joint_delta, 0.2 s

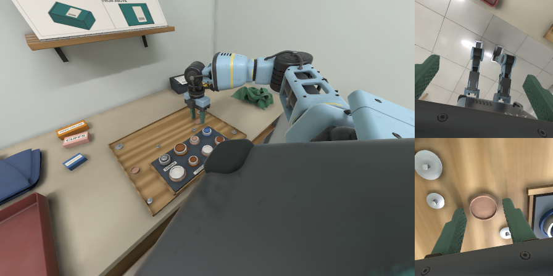R joints 134 76 -109 93 -87 82 -63, 487 -504 32, 0 1 -100, -99 17 0, 48. L joints 156 34 -78 115 130 -104 88, 345 122 320, 0 0 -100, 0 -100 0, 110. Torso joints 334. Base. Head -60 45. Camera 179 -70 437, 36 -61 -71, -86 -51 0

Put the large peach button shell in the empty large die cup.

R492499499499497490500500 B500500500 E500500
